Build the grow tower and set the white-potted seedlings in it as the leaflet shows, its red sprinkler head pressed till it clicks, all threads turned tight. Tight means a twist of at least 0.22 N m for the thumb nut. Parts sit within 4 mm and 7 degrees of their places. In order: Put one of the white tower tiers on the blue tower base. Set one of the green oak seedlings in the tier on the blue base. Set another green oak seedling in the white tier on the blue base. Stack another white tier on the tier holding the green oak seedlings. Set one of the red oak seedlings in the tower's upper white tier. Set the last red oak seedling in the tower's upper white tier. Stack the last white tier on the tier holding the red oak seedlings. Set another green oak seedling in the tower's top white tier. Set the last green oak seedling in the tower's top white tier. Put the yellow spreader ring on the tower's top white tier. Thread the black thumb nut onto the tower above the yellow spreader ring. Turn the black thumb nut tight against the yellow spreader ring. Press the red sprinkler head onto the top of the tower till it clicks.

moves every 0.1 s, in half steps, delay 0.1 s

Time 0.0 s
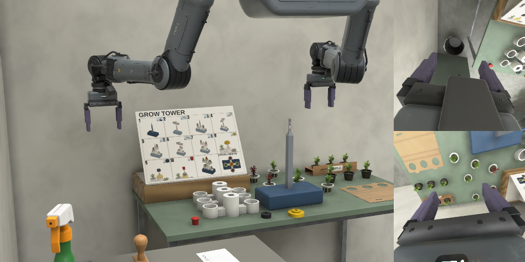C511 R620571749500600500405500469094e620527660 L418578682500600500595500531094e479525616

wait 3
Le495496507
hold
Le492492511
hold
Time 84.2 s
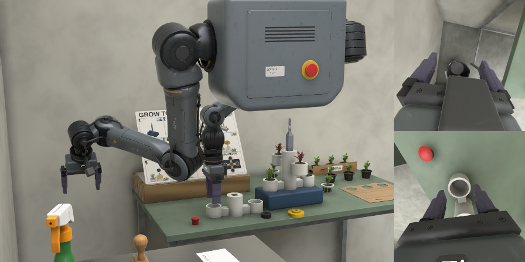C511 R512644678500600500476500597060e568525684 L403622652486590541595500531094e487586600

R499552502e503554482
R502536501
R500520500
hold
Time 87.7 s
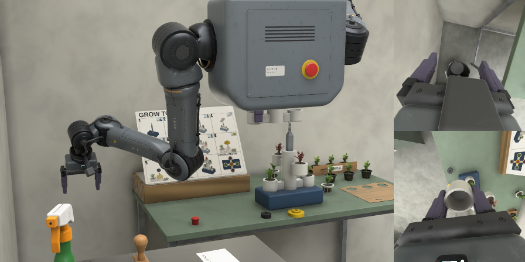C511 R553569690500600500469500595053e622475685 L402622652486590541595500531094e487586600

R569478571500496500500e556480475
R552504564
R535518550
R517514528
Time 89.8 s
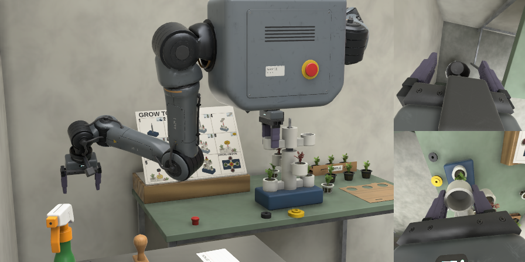C511 R565601704500600500467500594053e626493689 L403622652486590541595500531094e487586600

R499510502
R500504500
hold
hold
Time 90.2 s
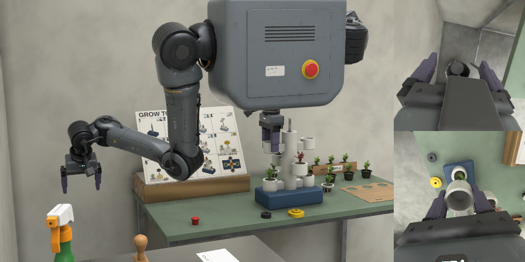C511 R565603704500600500467500594053e626495690 L402622652486590541595500531094e487586600

R500500500
hold
hold
R500500500
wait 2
R500464500
R501430502500504500500
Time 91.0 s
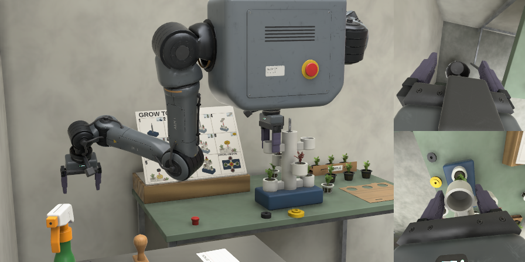C511 R565603704500600500467500594066e626495690 L402622652486590541595500531094e487586600

R509426517500522500500
R517442528500540500500
R520458539500554500500
R524472547500564500500
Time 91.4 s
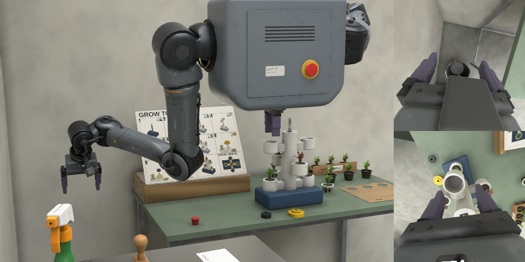C511 R567588708500600500487500599066e630488687 L403622652486590541595500531094e487586600

R527480550500568500500
R527486548500568500500
R527492548500568500500e507502498
R534500546501568498500e504504499
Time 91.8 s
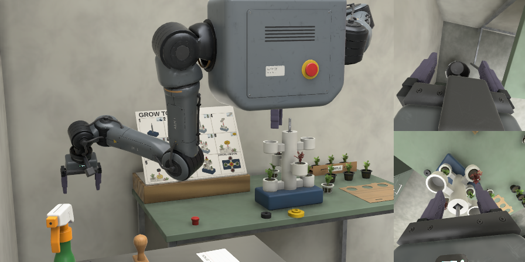C511 R573584719500600500538500592066e634489686 L403622652486590541595500531094e487586600

R541508544501568498500e509512498
R546516543500568500500e513518498
R553528539500566500500
R560538537500566500500
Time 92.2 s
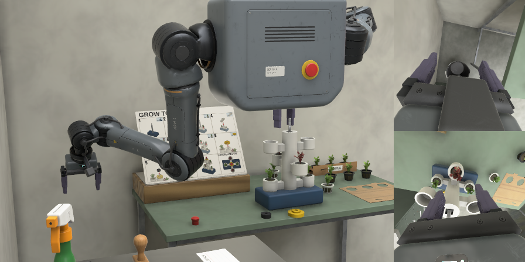C511 R583586729500600500579500561066e636491685 L403622652486590541595500531094e487586600

R569554533500568500500
R577564529502568501500
R584574525502568499500
R585580523501568498500
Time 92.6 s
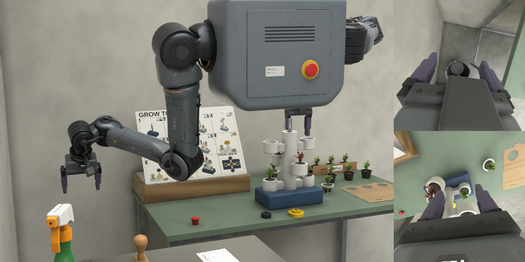C511 R598599736500600500599500513066e641499684 L402622652486590541595500531094e487586600

R582582520500566500500
R581580516502566501500
R578580511502566499500
R571576507501562498500
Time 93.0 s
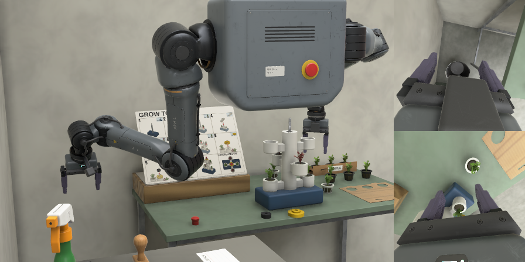C511 R619619740500600500590500457066e645513682 L403622652486590541595500531094e487586600

R555562506500548500500
R541544504502534501500e501522496
R523522501502520501500
hold
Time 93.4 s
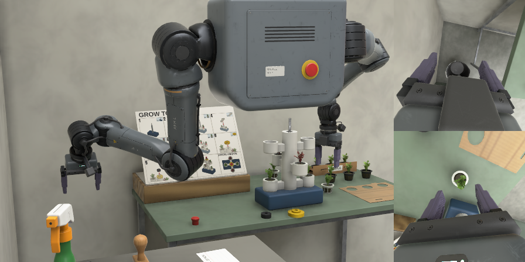C511 R628629740500600500574500433066e645519681 L403622652486590541595500531094e487586600

hold
R498500501
R500506500
R498534499
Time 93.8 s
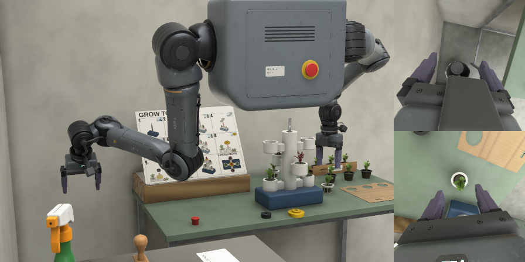C511 R628630741500600500574500433066e645519681 L402622652486590541595500531094e487586600

R498564501
R496576501500498500500
R498568499
R500552500
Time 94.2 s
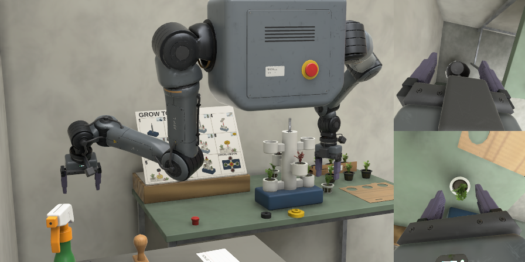C511 R628643741500600500575500434066e640526682 L402622652486590541595500531094e487586600

R500536500
R500518500
R500506500
hold
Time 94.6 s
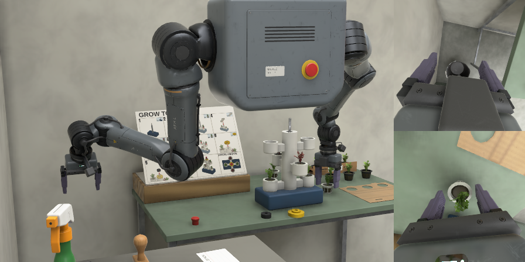C511 R628650740500600500575500434066e635532683 L402622652486590541595500531094e487586600

R502500501500500500486
R500500500
hold
hold
hold
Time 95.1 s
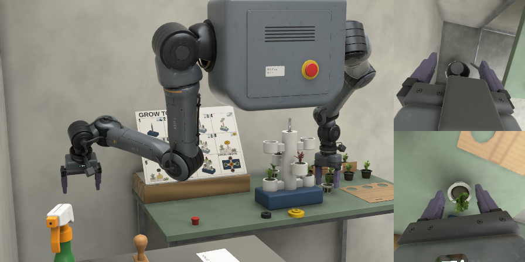C511 R628650740500600500575500434062e635532683 L402622652486590541595500531094e487586600

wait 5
R500500500500500500497
hold
hold
hold
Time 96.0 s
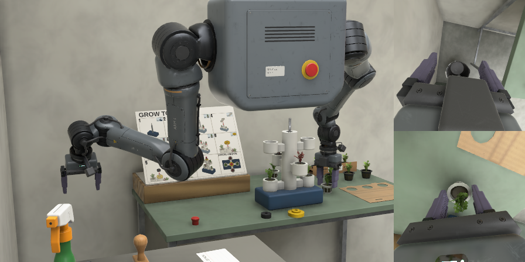C511 R628650741500600500575500434050e635532683 L402622652486590541595500531094e487586600

hold
hold
R500500500500500500497
hold
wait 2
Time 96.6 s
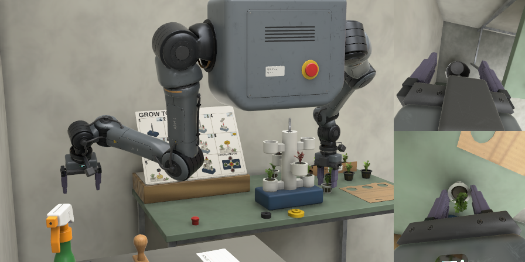C511 R628650741500600500575500434047e635532683 L402622652486590541595500531094e487586600

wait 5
R498462499
R497420497500502500500
R494394492500508500500
R486384483500512500500
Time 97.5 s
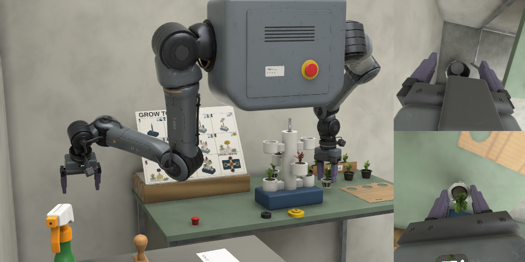C511 R627641740500600500574500433047e640526682 L402622652486590541595500531094e487586600

R478382477500516500500
R476382476498518499500
R474382474498520499500e534446483
R471384471498522501500 Le500500500
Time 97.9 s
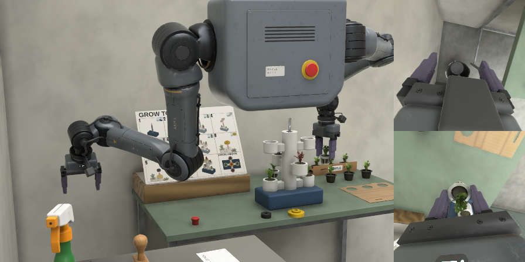C511 R623616736500600501566500425047e653513677 L402622652486590541595500531094e487586600

R467388465498528501500e522448482
R457394462498532499500e512440487
R443416452498536499500e502440492
R434442443498536499500e494450498
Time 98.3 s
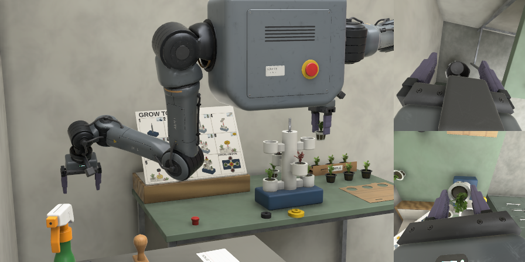C511 R616591729500600501550501413047e658501673 L403622652487590541595500531094e487586600

R437478446498524499500e490474505
R450506458498512499500e489494509
R472512475e492498506
R490504491
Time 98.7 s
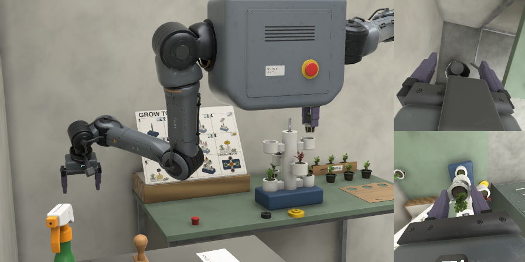C511 R603584718501600500533500406047e656494673 L402622652486590541595500531094e487585601

R498500499499500502500
hold
hold
R499522502
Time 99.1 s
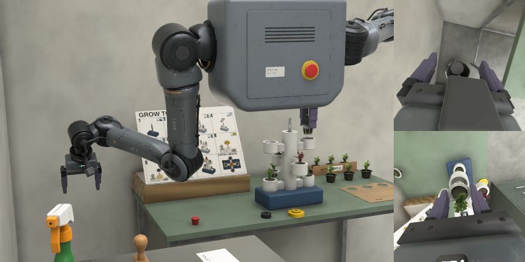C511 R602585717500600500532500405047e656494673 L402622652486590541595500531094e487586600

R499544502
R500544500
R500532500
R500520500
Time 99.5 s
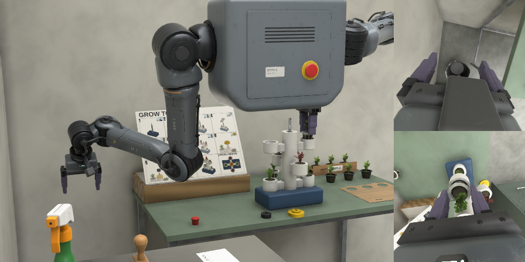C511 R602592717500600500532500405047e655497674 L402622652486590541595500531094e487586600

R500514500500500500519
hold
R500502500
hold
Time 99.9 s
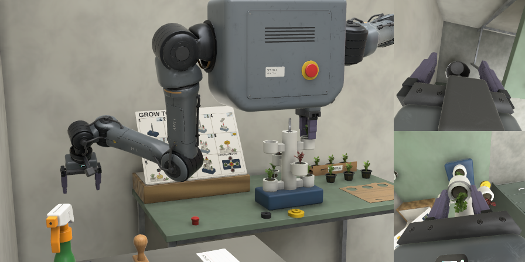C511 R602595717500600500533500405052e655498675 L402622652486590541595500531094e487586600

hold
hold
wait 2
R500470500
R504442501
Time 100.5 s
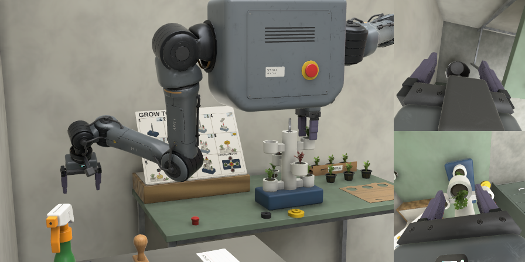C511 R602593717500600500532500405066e655497675 L402622652486590541595500531094e487586600

R515436506
R530450511500498500500
R554480516500496500500e523492478
R567508522500496500500
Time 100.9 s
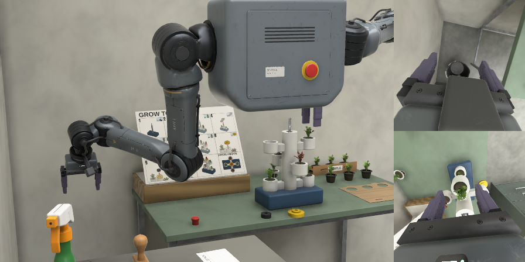C511 R606583719500600500534500406066e658495672 L402622652486590541595500531094e487586600

R559526520500496500500
R544532513
R523520507
R508506502
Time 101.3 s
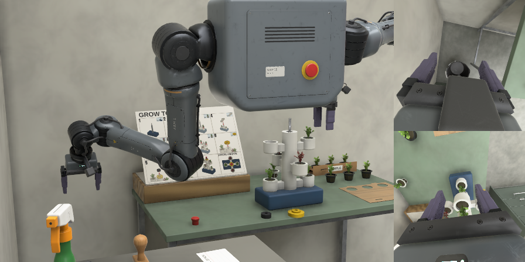C511 R618588722500600500536500407066e662497668 L402622652486590541595500531094e487586600

hold
hold
B501500500
B507498500
B518494500
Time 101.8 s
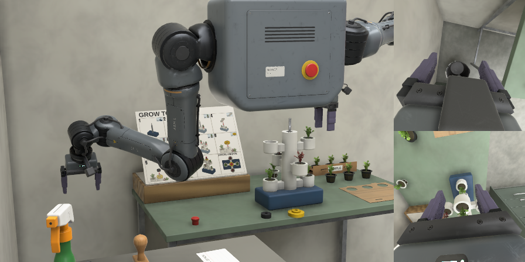C511 R618588722500600500536500407066e662497668 L402622652486590541595500531094e487586600

B531489500
B543486500
B551483500
B556482500
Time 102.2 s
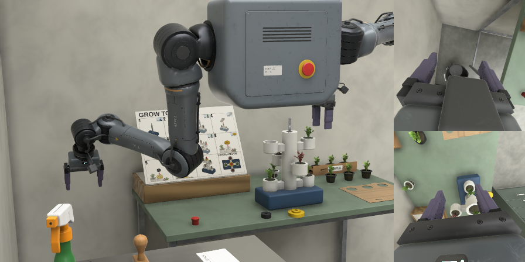C511 R619588735500600500536500407066e662497681 L403622665486590541595500531094e487586613

B557481500
B556481500
B551483500
B543486500
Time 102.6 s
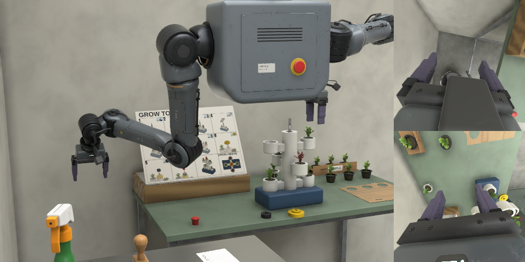C511 R619588762500600500536500407066e663497707 L403621692486590541595500531094e487586639

B533489500
B521493500
hold
hold
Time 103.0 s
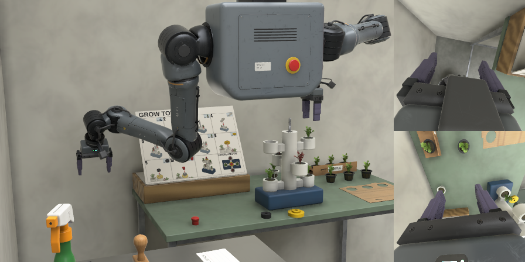C511 R619588778500600500536500407066e663497724 L403621708486590541595500531094e487586656

hold
hold
hold
hold
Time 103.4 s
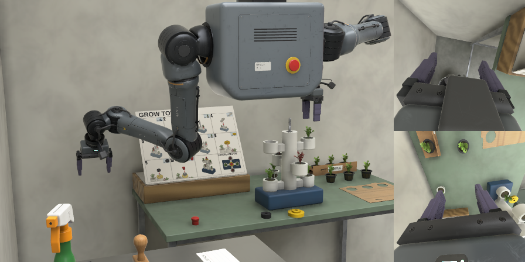C511 R619588777500600500536500407066e663497723 L403622707486590541595500531094e487586655

hold
hold
hold
R477528514500498500500
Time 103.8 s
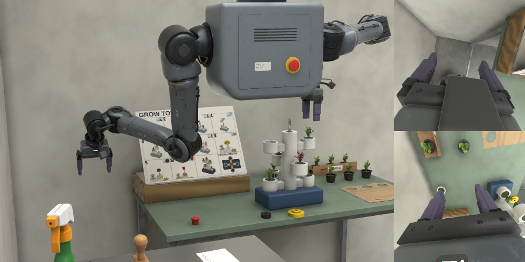C511 R619588778500600500536500407066e663497723 L403622707486590541595500531094e487586655

R450558529
R432576538500494500500
R427584543500492500500
R426588545500492500500
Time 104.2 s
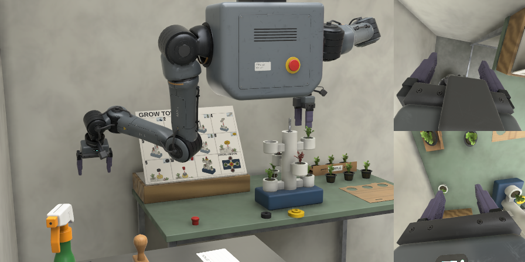C511 R609599783500600500538500407066e653500732 L403622707486590541595500531094e487586655

R424588546502492501500
R424586544502492501500e401546544
R427582541502492501500e400548535
R439568536502494501500
